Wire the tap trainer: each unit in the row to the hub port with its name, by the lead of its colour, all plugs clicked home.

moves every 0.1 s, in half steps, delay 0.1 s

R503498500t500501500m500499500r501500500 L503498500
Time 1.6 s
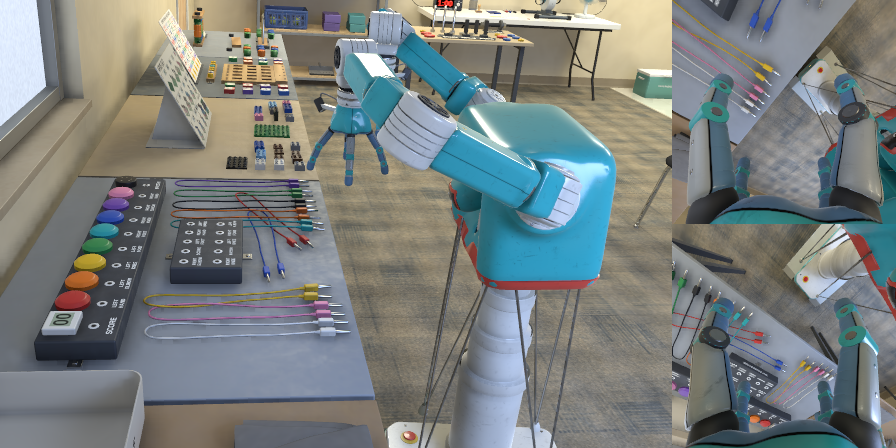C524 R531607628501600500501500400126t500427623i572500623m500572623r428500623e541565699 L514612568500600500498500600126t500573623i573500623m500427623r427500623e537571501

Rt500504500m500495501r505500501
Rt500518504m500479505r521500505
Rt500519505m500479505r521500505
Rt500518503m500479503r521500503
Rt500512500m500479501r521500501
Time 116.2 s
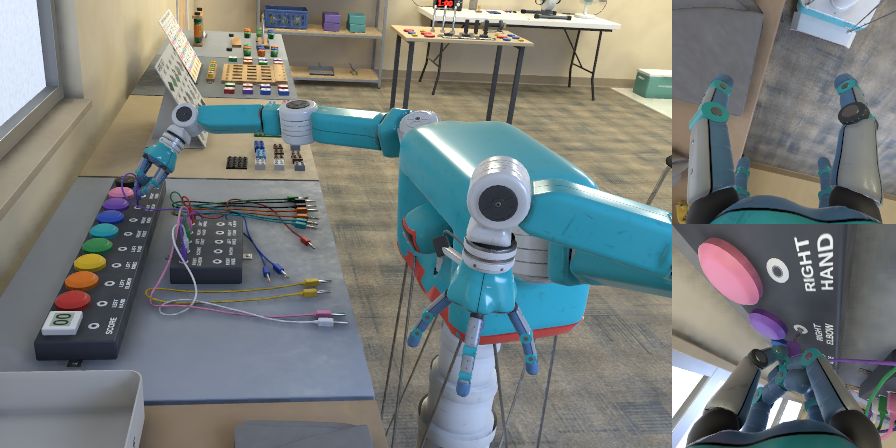C524 R389660640451571450565492424007t500497624i488500596m500518625r517500576e486614652 L552620427500600500530500596126t500573623i573500623m500427623r427500623e622582416

hold
R501504504
R501510507
R500514503
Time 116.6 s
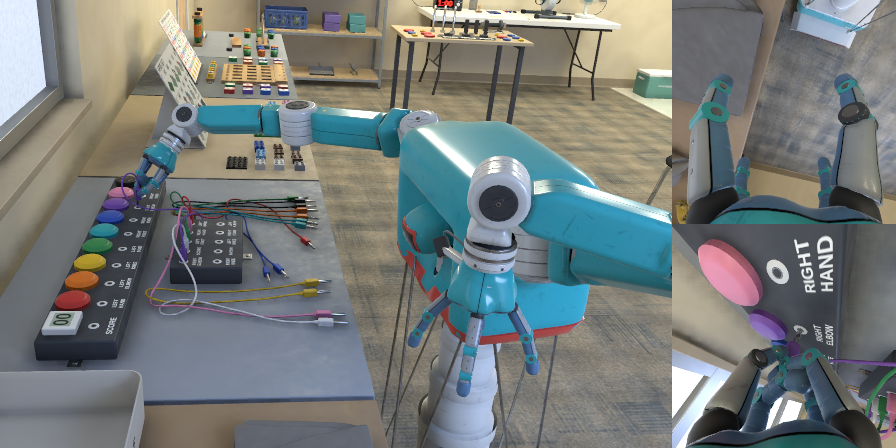C524 R389661640451571450565492424007t500497623i488500596m500518625r517500576e486614651 L552620427500600500530500596126t500573623i573500623m500427623r427500623e622582416

R497518497
R499522496
R499522498
R504518507
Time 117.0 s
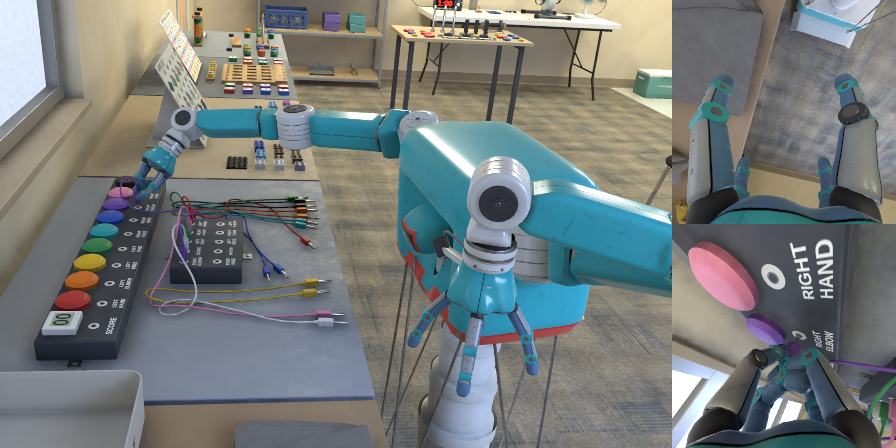C524 R389663640450571450565492424007t500498623i488500596m500519626r517500576e485616649 L552620427500600500530500595126t500573623i573500623m500427623r427500623e622582416

R506522510
R505526512
R505532509
R503534503e493516480
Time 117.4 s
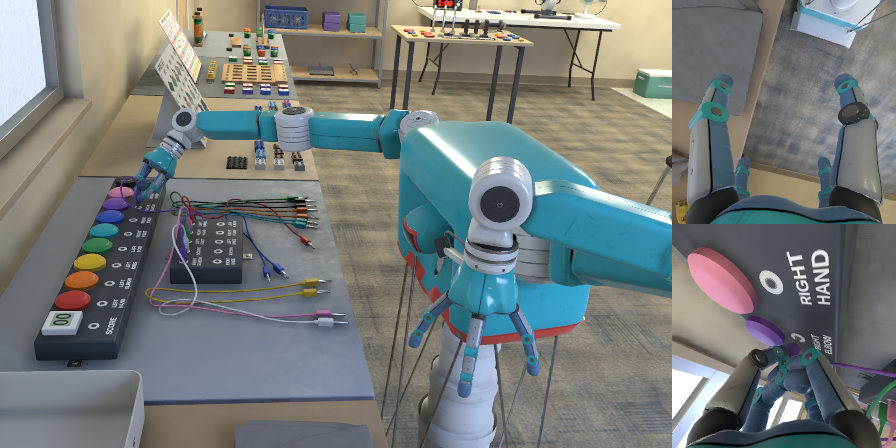C524 R389663640450570449565491424007t500499622i488500596m500520626r517500576e484617647 L552620426500600500530500596126t500573623i573500623m500427623r427500623e622582416

R503538500e492518475
R503538500e500516487
R504532502503500497500e504514505
hold
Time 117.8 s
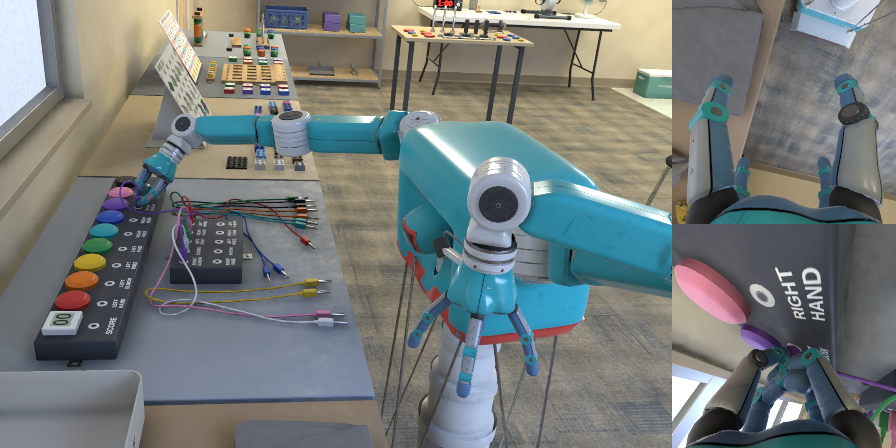C524 R389667640450570450564492424007t500500622i488500596m500520626r517500576e483619644 L552620426500600500530500596126t500573623i573500623m500427623r427500623e622582416

hold
R504510502
R504500502
R503498503
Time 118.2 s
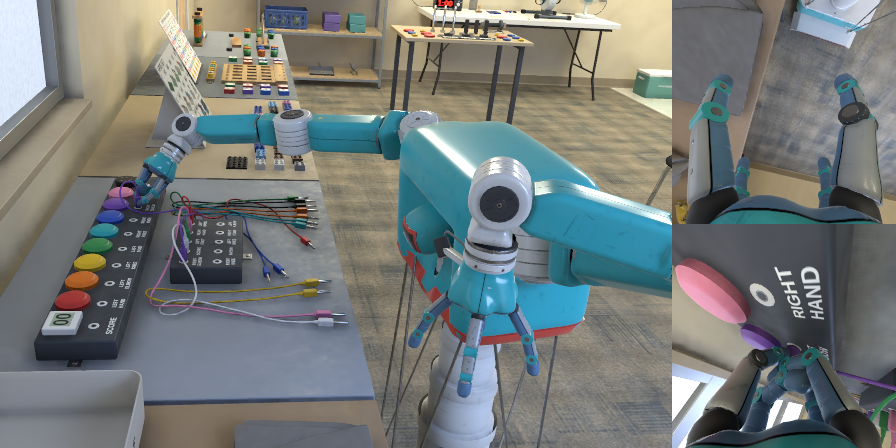C524 R389667640450571450564492424007t500499622i488500596m500520626r517500576e484619646 L552620426500600500530500596126t500573623i573500623m500427623r427500623e622582416

hold
hold
hold
Rt500494503m500487494
Rt500474508m500492496
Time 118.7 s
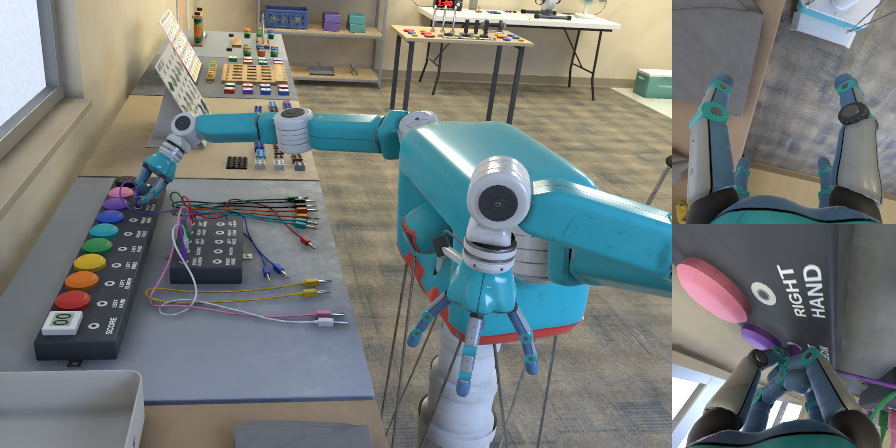C524 R389666640450571450564492424007t500499622i488500596m500520626r517500576e484618647 L552620427500600500530500596126t500573623i573500623m500427623r427500623e622582416

Rt500484503
Rt500484501
Rt500484499m500493496
R502498506
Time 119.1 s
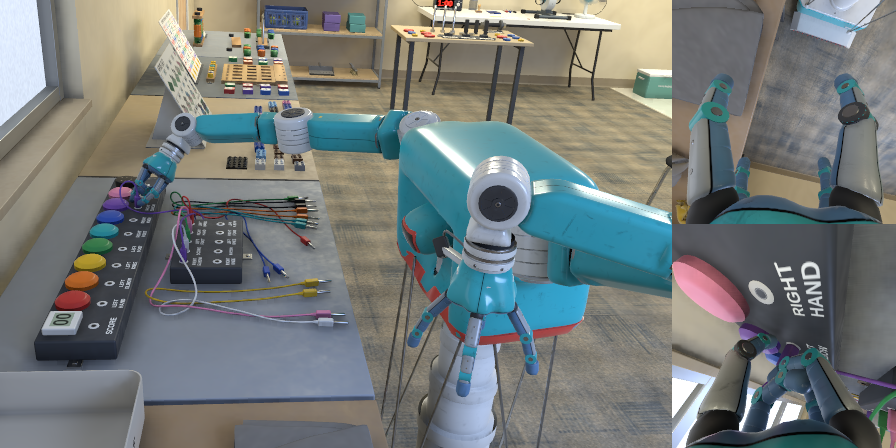C524 R389667640451571450565492424027t500479626i488500596m500519625r517500576e484618647 L552620427500600500530500595126t500573623i573500623m500427623r427500623e622582416

Rt500492500
hold
Rm500493496
Rt500499501
Rt500498501
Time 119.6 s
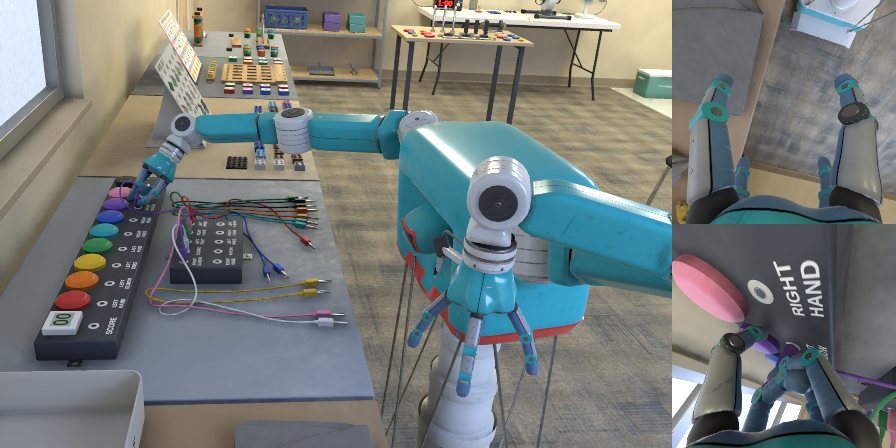C524 R389667640451571450565492424038t500468627i488500596m500519624r517500576e484618647 L552620427500600500530500595126t500573623i573500623m500427623r427500623e622582416

Rm500493496
R504494507
R512482514m500493496
R521470522
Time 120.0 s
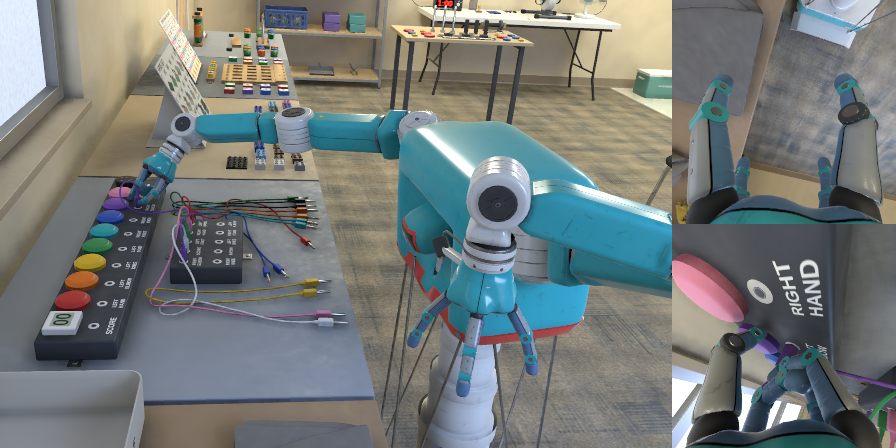C524 R389667640451572450565492424039t500466628i488500596m500519623r517500576e485618648 L552620427500600500530500596126t500573623i573500623m500427623r427500623e622582416

R529460525m500493496
R530458519m500495497
R535442523502500499500t500504498
R543422526505500496500t500507497m500499499
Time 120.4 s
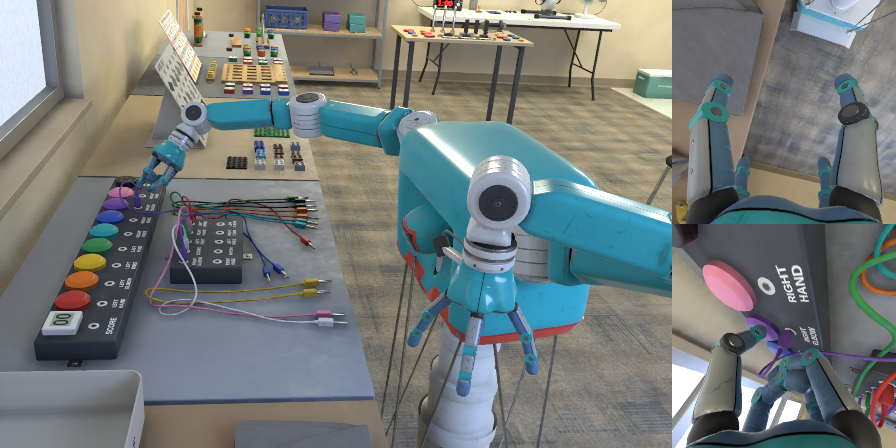C524 R395659645451572451564492424033t500466628i488500596m500513619r517500576e492612662 L552620427500600500530500596126t500573623i573500623m500427623r427500623e622582416

R556418510509504489500t500507497
R563432481514506483500t500505498
R562462453517508477500t500504498e531456524
R559490434519510473500e515472508
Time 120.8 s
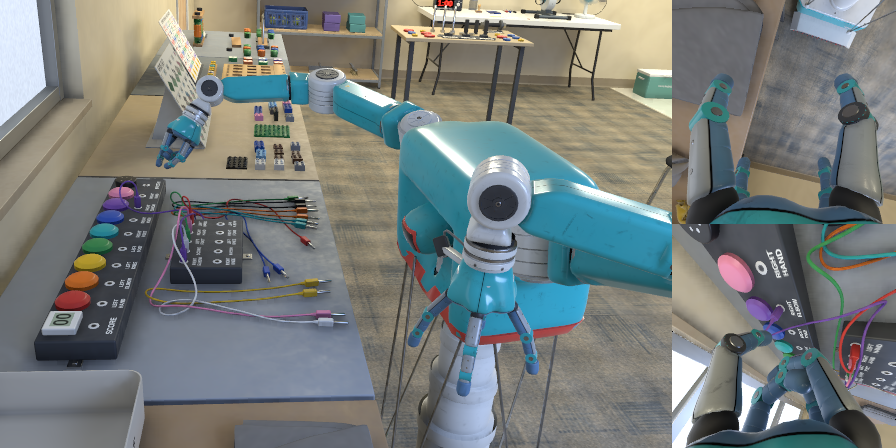C524 R407644645456580459561493421025t500474624i488500596m500512619r517500576e502599672 L552620427500600500530500596126t500573623i573500623m500427623r427500623e622582416

R557508425521510472500e500474494
R557510422522510471500t500501499e487472482
R556510421521510469500
R556512421519510470500
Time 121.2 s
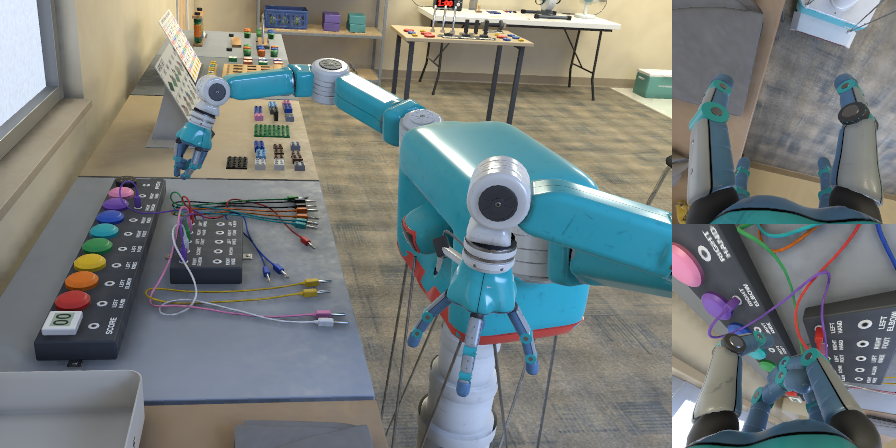C524 R420646630471593476554495416022t500476623i488500596m500512619r517500576e503593672 L552620427500600500530500596126t500573623i573500623m500427623r427500623e622582416

R556514424519510470500
R557512422518510469500
R556512424517510467500
R557514422517510467500
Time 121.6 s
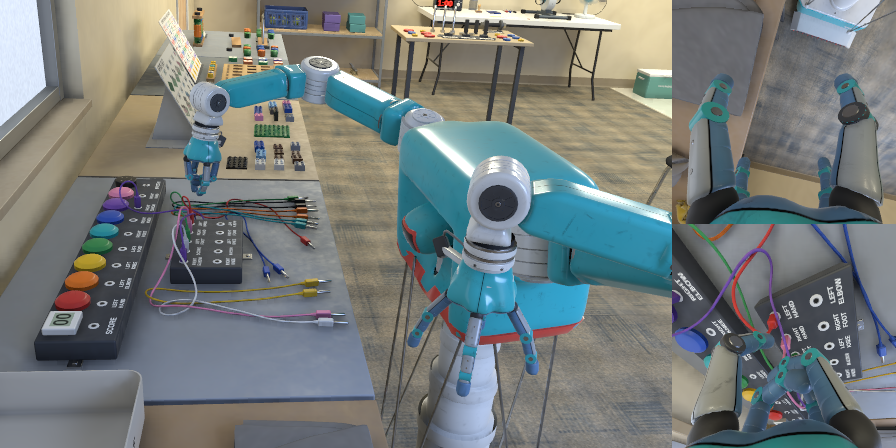C524 R433650614491599491546496411022t500476622i488500596m500512619r517500576e496591664 L552620427500600500530500596126t500573623i573500623m500427623r427500623e622582416

R556512424517508467500e457498437
R556512424515508469500e460498434
R556514424514510467500e464502433
R557516425514510467500e463506426
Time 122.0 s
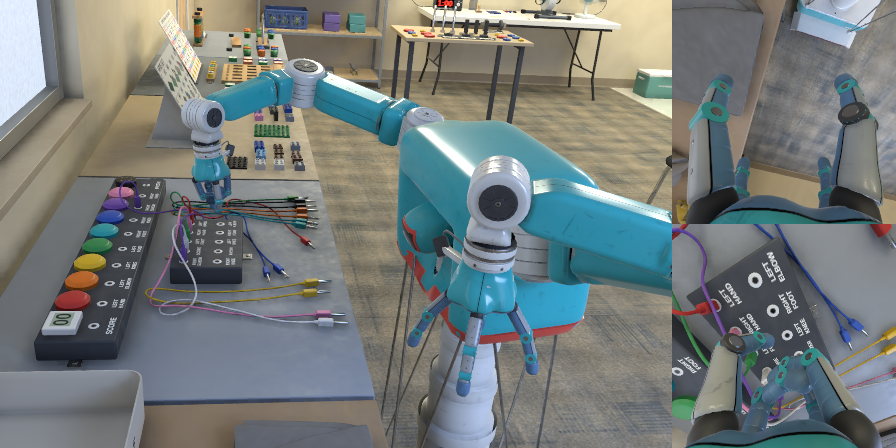C524 R446653598514599504539498408022t500476622i488500596m500512619r517500576e487590651 L552620427500600500530500596126t500573623i573500623m500427623r427500623e622581416

R556514424514508467500e467512423
R557514422513508466500e471516422
R557516425511508467500
R556514427511508467500
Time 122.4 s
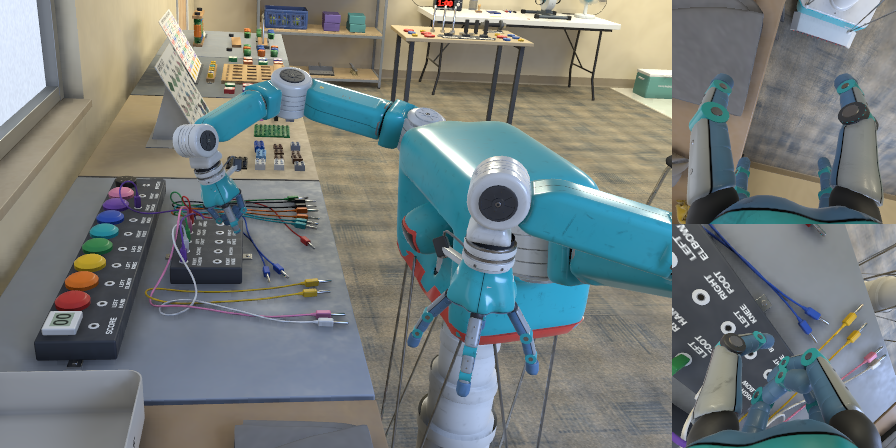C524 R459657582539591513533500406022t500476622i488500596m500512619r517500576e481592635 L552620427500600500530500596126t500573623i573500623m500427623r427500623e622582416

R557516425510510465500
R559516424508510467500
R562520424507508471500
R564526424505506475500e496536433
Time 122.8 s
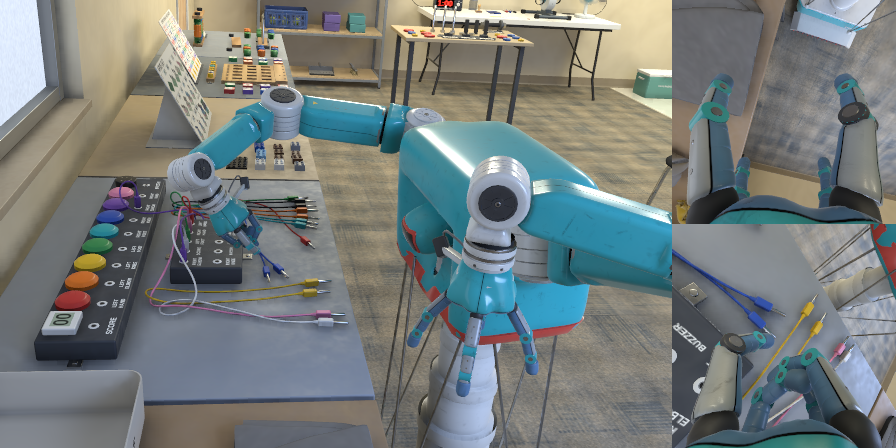C524 R472660567560578517526500404022t500476622i488500596m500512619r518500576e477600619 L552620427500600500530500596126t500573623i573500623m500427623r427500623e622582416

R557534441504504483500
R549540461502502493500
R531532481
R515514493499500498500
